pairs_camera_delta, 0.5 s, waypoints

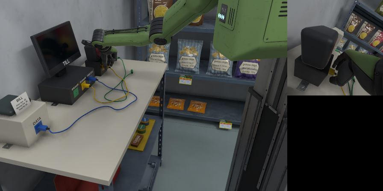R -186 -156 1277, -7 80 60, 32 -55 77, 29, tips 15 25 124, 23 69 125, 7 69 125, -10 41 65. Base. Camera 539, 0 -87 -49

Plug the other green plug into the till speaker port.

position x=+23 y=-20 z=-15 rotation rx=+4.7 ry=+1.2 rz=-1.3 grip=+1 thumb thumb_x=+0 thumb_y=-1 thumb_z=+0 index index_x=+0 index_y=+0 index_z=+0 middle middle_x=+0 middle_y=+1 middle_z=+0 ring ring_x=+0 ring_y=-1 ring_z=+1 | base forward=-1 left=+0 turn_left=-0.2
